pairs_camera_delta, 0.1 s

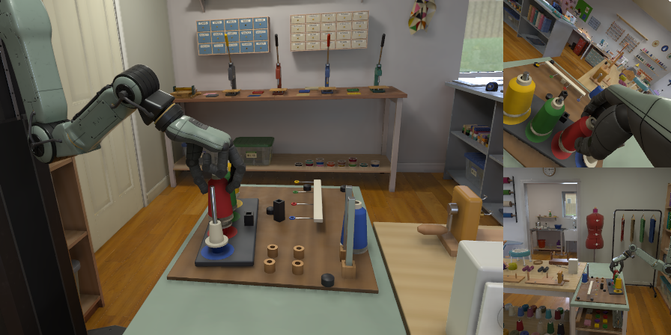R -75 37 789, 13 94 31, 99 -11 -9, 37, tips 20 27 149, 31 83 150, 8 83 149, -13 52 68. Camera 1282, -4 -95 -31

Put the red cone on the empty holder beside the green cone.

position x=+1 y=+9 z=+4 rotation rx=-0.1 ry=+0.1 rz=-0.1 grip=-15 thumb thumb_x=+1 thumb_y=+13 thumb_z=-2 index index_x=-1 index_y=-7 index_z=-1 middle middle_x=+0 middle_y=-5 middle_z=-1 ring ring_x=+0 ring_y=+0 ring_z=+0
